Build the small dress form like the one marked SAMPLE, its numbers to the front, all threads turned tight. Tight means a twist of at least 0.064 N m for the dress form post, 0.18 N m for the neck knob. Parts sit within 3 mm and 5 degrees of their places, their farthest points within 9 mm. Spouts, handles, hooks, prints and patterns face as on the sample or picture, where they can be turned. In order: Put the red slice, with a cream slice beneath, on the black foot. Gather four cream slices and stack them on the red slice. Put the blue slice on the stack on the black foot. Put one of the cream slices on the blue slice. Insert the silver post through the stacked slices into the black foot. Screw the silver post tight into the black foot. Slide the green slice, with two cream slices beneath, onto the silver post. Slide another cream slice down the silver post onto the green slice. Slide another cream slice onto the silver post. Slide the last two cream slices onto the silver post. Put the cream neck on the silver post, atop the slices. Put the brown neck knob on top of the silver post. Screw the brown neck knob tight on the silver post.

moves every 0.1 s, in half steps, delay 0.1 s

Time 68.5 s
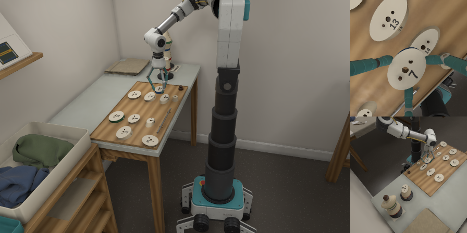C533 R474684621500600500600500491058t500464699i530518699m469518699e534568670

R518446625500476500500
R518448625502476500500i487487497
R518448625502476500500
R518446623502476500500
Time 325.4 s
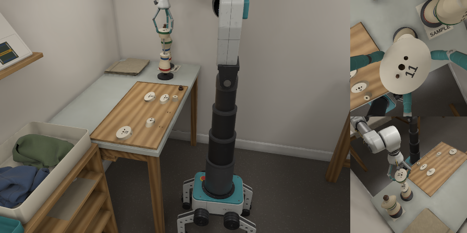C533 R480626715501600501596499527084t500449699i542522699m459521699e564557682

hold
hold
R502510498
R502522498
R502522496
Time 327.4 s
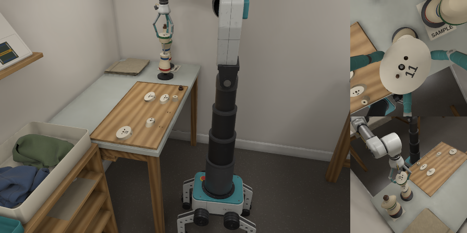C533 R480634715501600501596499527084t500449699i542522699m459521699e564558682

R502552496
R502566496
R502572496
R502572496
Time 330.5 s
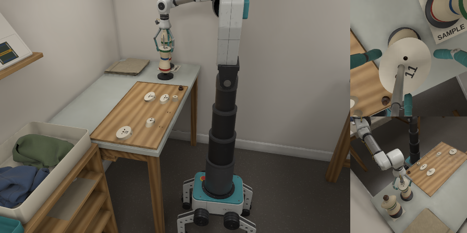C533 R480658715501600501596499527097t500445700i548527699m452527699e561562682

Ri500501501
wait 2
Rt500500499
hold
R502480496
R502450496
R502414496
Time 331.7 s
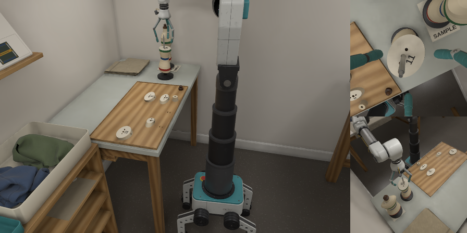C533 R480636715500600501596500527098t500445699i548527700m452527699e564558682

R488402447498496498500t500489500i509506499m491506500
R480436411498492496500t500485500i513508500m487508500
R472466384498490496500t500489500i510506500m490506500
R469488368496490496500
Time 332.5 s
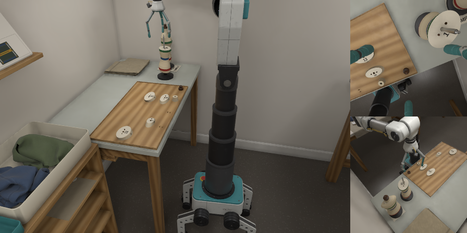C533 R472625681504600499593497536131t500428699i563536699m438536699e558560682

R469542366494490496500e452522497
R469548368494490496500
R469552370496490496500
R469556370496490496500
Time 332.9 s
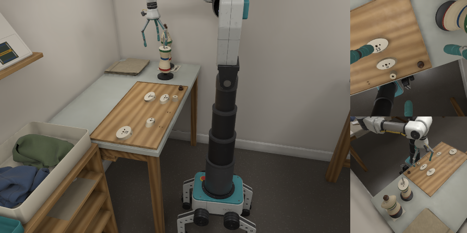C533 R467633660507600496591495542131t500428699i563536699m438536699e548564681

R469556370496490496500
R469556372496490496500
R471556372496490496500
R471556370496490496500
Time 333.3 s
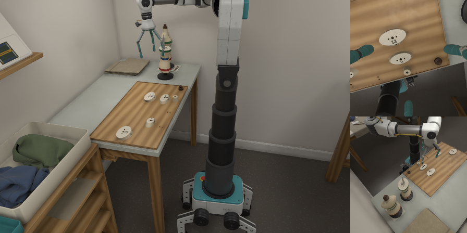C533 R462643639510599495588494547131t500428699i563536699m438536699e536572678

R471556370498490496500
R469556370498490496500
R471556372498490496500
R469556372496490496500
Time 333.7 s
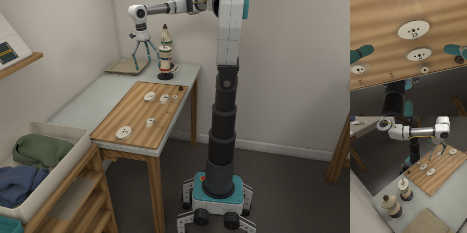C533 R457652618513599494585492552131t500428699i563536699m438536699e521580671

R469556372496490496500
R469556370498490496500e418544435
R471556370498490496500
R469556370498490496500
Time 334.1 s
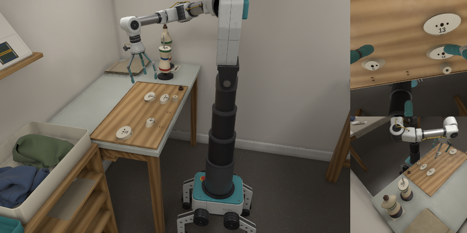C533 R451662597516599493582491557131t500428699i563536699m438536699e507588660

R469556370498490496500
R471556372498490496500
R471556372498490496500
R471556372498490496500
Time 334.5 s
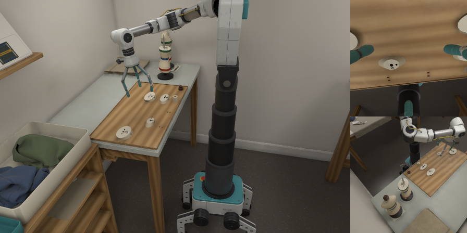C533 R446671576519598493578489561131t500428699i563536699m438536699e494595645

R469558370498490498500
R469556370498490498500
R469556370498490498500
R469556372498490496500
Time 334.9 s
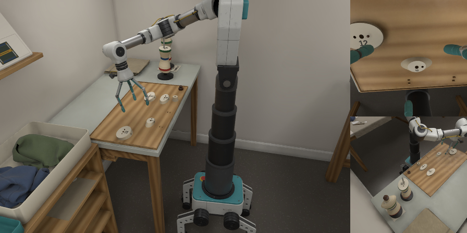C533 R441681555522597493574488566131t500428699i563536699m438536699e484601626

R469556372498490496500
R474558383498492498500
R482556407498492498500
R488546439
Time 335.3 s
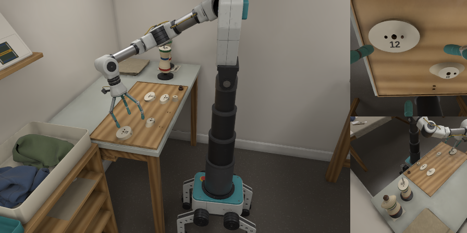C533 R437691536525597493570486570131t500428699i563536699m438536699e478604606

R494528468
R499512488
hold
hold
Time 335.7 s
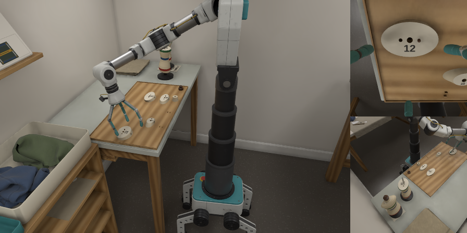C533 R436694533525596493569487571131t500428699i563536699m438536699e478606601

hold
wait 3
R500500500
hold
hold
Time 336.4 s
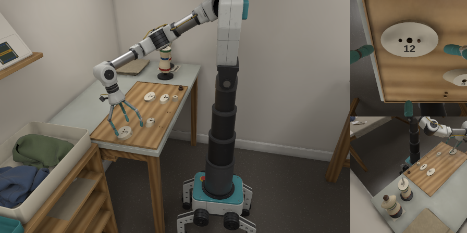C533 R436695533525597493569487571131t500428699i563536699m438536699e478606601

R502498498
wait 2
R504516498
R504536498
R504548500
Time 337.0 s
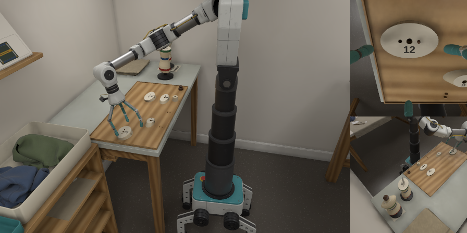C533 R436697533525597493569487571131t500428699i563536699m438536699e478606600

R504546500
R502530498
hold
hold
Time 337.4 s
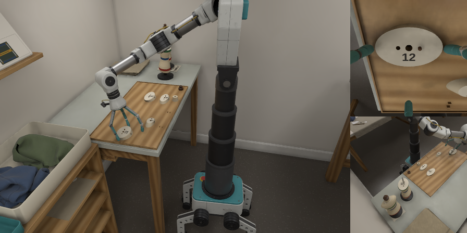C533 R436703533525596493569487571131t500428699i563536699m438536699e479609598

R502500498t500504500i498498500m503499500
Rt500509500i493496500m507496500
Rt500513500i489494500m511494500
Rt500506500i490494500m510494500
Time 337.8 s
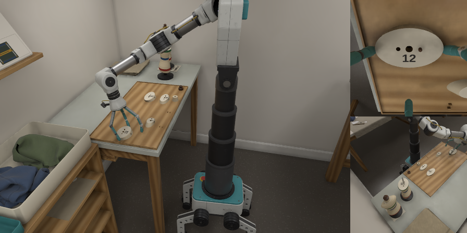C533 R436703533525597493569487571118t500435699i558535699m445532699e479609598

Ri496496501m502499501
Rt500507501i492491501m504497501
Rt500512501i487488501m509494501
Rm510494500
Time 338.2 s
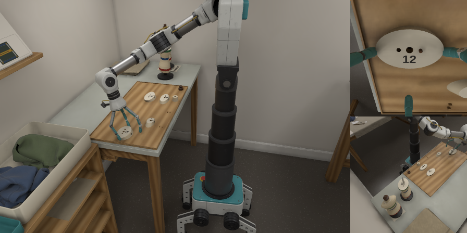C533 R436703533525597493569487571110t500437700i556535700m452527700e479609598

Rt500514500i484485500m509495499
hold
Ri486484500
hold
Ri487482500
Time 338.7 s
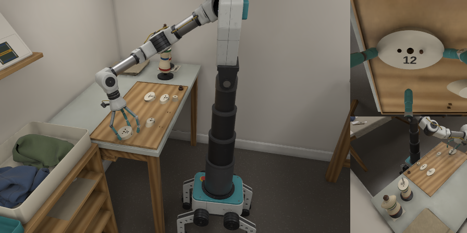C533 R436703533525597493569487571102t500438699i555536700m461522699e479609598

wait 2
R502484498
R502466500
R505438510
R510416525500498500500
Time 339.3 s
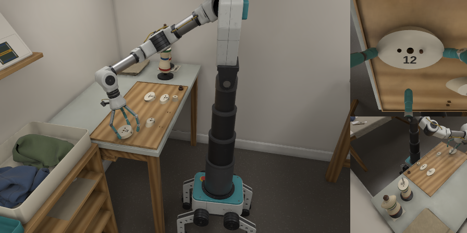C533 R436699533525597493569487571103t500438699i555536700m461522699e479607601

R522410555500494500500
R532416584500490500500
R537424604500488500500i487481500
R542428613500486498500
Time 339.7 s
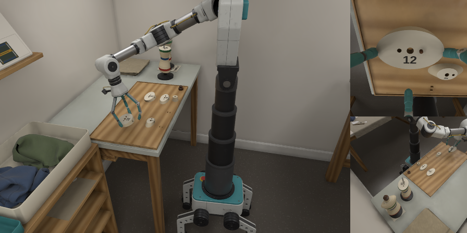C533 R440686545524597494566488574103t500438699i556536700m461522699e480602616

R542430615502486498500
R542430615502486498500
R542430615502486498500
R540430616500486498500e551464599
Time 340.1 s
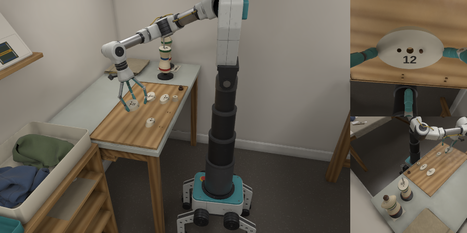C533 R446675565525597496560488579103t500438699i556535700m461522699e486596634

R540428616500486498500e556464594
R542430615500486498500
R542430615502486500500
R542430615502486500500i488481500
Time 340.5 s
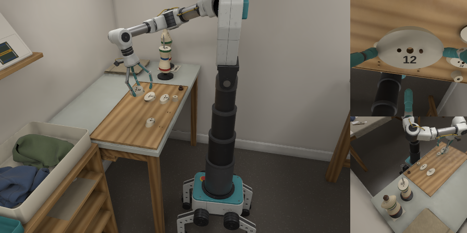C533 R453663584525597498554488583103t500438699i556535700m461522699e496590650

R542430615502486500500
R542430615500486498500
R542430615500486498500
R542430615502486498500
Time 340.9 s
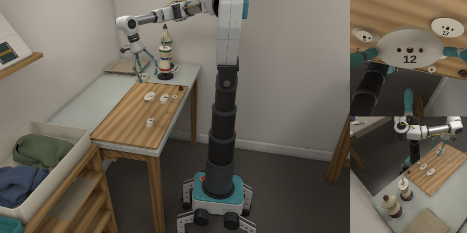C533 R459652604525597500547488587103t500438699i557534700m461522699e507582663

R540428616502486498500
R542430615502486498500
R542430613500486500500
R542430615500486500500
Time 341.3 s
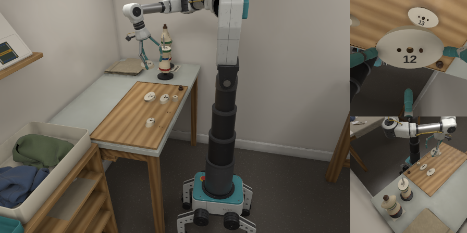C533 R466641623526597502540487591103t500438699i557534700m461522699e520574672

R542428615500486500500
R542428615502486498500
R542430613502486500500
R542430613502486500500
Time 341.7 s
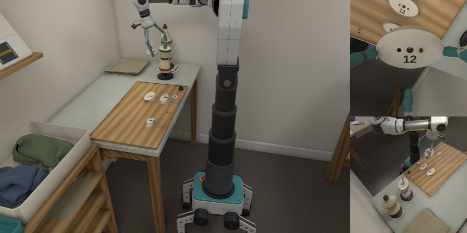C533 R472630643525597504533488594103t500438699i557534700m461522699e533567678

R542430615502486500500
R542430615500486500500
R542432617500486498500
R542436617500486498500
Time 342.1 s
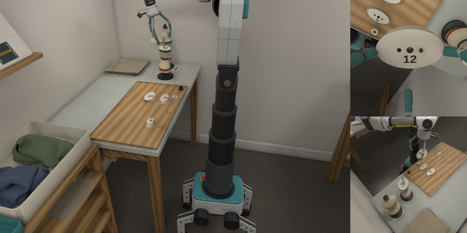C533 R478619663525597506525488596103t500438699i557534700m461522699e545561681

R544450621502486500500
R544466621502486500500
R541484612502488500500
R534496592502488500500
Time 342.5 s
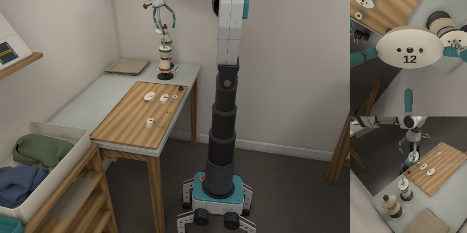C533 R485613683525597508518488598103t500438699i557534700m461522699e555558682

R522502559
hold
R507498508
hold
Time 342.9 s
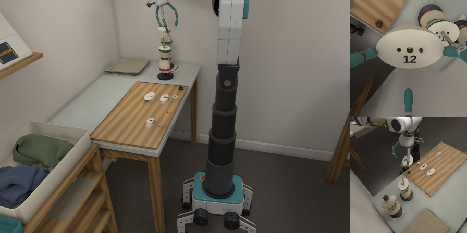C533 R488614691524597509514487598103t500438699i557534700m461522699e558557682

hold
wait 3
R500496494
hold
hold
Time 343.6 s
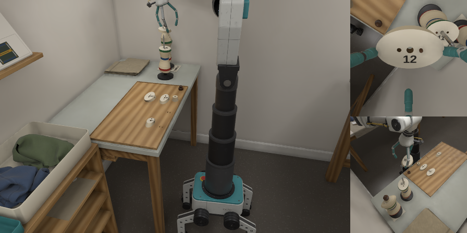C533 R488614691524597509514487598103t500438699i557534700m461522699e558557682

hold
hold
R502506524
R497514550
R495524578
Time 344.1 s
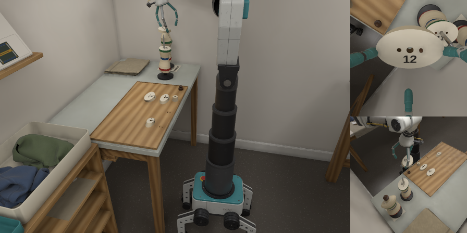C533 R487615694524597509514487598103t500438699i557534700m461522699e558557682

R494530593
R495532601
R495534599
R497534576502498502500
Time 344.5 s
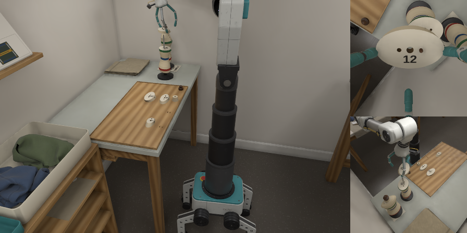C533 R486620710525597508515488598103t500438699i557534700m461522699e555559682

R497534548
R499528522t500514500i485482500
R500524506
R502520500
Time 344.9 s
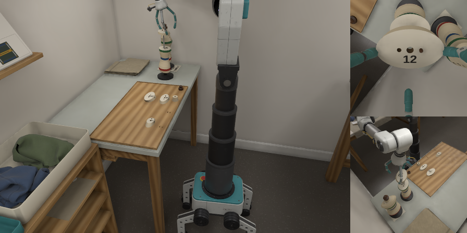C533 R485626717524597509514487598103t500438699i557535700m461522699e553560682

R502520498
R502518496
R502520496
R502528496
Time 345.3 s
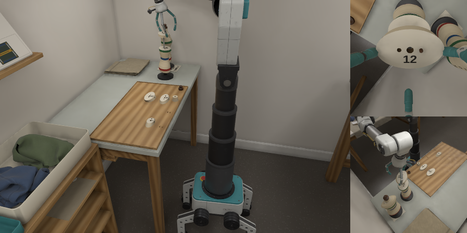C533 R485629717524597510514487598103t500438699i557535700m461522699e553560682

R502538496
R504550496
R502560498
R502566498e494512498
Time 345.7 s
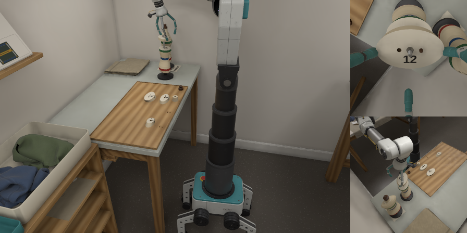C533 R485637717524597510514487598103t500438699i557535700m461522699e553562682

R502566496e490512499
R502554496e492510499
R502538496e492510499
R502524496e494508498
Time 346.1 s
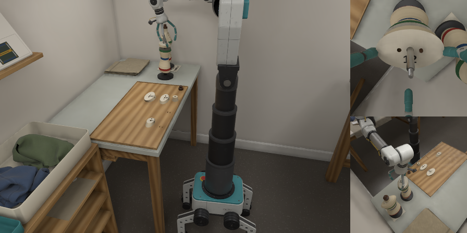C533 R485647717524597510514487598103t500438699i557535700m461522699e552563682

R502516496e494508498
R502508498e496506498
Re492502501
hold
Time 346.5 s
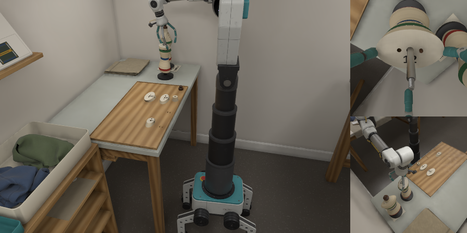C533 R485650717524597509514487598103t500438699i557535700m461522699e552564682

hold
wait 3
Rt500507500i493491500
Rt500501500i500500501
Rt500499500i501500500m499501500
